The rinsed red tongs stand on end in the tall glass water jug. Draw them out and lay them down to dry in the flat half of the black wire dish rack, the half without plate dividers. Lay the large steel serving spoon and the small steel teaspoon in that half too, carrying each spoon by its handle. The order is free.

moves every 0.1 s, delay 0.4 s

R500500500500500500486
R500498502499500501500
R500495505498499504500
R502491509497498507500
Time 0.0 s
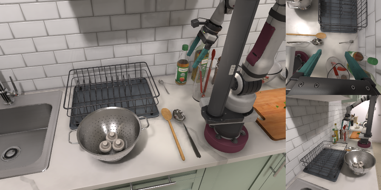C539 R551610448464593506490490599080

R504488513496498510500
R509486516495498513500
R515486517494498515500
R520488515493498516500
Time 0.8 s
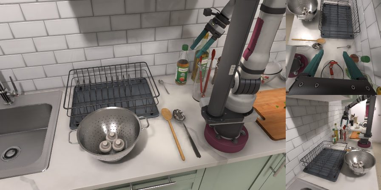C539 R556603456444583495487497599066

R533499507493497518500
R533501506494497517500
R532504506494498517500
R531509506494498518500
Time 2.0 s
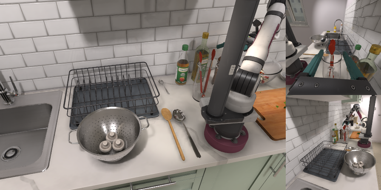C539 R589606464405518476477507597066

R499500499
R496500497501502499500
R491500495502503499500
R483501493503504499500
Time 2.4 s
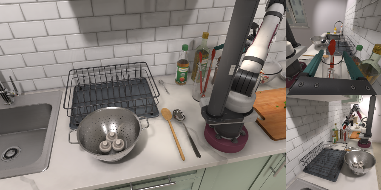C539 R586607464405517475476507597066

R476503491503504500500
R469505491
R466507492
R469506494
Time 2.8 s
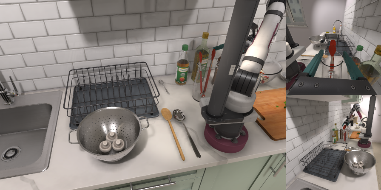C539 R583607462404519479479506598066

R475505495
R482504496
R487503497
R493501499
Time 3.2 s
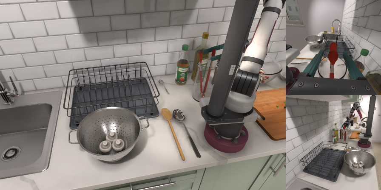C539 R570609459403519482482503598066

hold
R500500500
R500500500500500500460
R500500500500500500460
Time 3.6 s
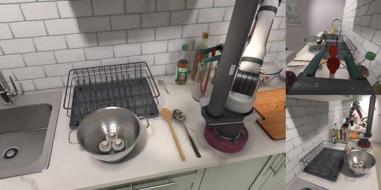C539 R563611457404519482482504598066

R500500500500500500460
R500500500500500500460
R500500500500500500465
hold
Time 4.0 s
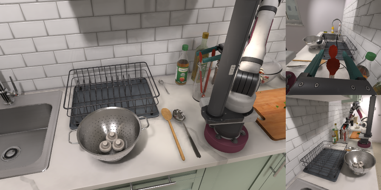C539 R563611457404519482482504598056

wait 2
R501491500
R502480501500501500500
R504467502501503501500
R504457502501504502500
R503449503501506502500
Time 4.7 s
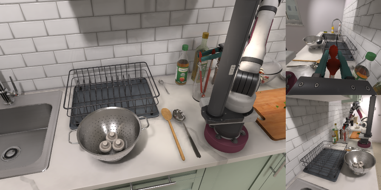C539 R563611457404519482482504598030

R502445503501507501500
R500444503501508500500
R497443503501508500500
R493444503501509499500
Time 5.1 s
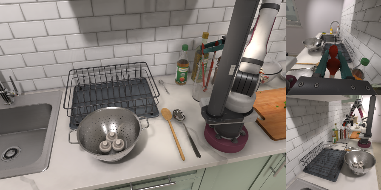C539 R564598458403519486486503599030

R490446504501509498500
R490453511501506496500
R492463520499502493500
R498481530497497492500
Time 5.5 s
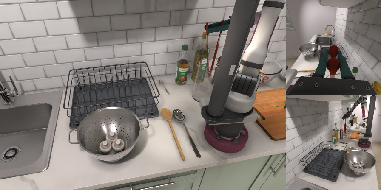C539 R565576459402521497497502600030

R502499537493492488500
R499516539491488484500
R493527537491487484500
R482535529492487486500
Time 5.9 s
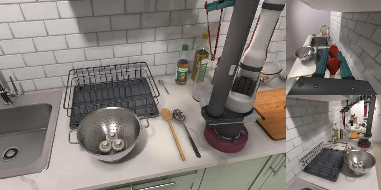C539 R561556464404526505505500600030

R471539520492487488500
R462541509494488487500
R458538502496490491500
R457536495498492493500
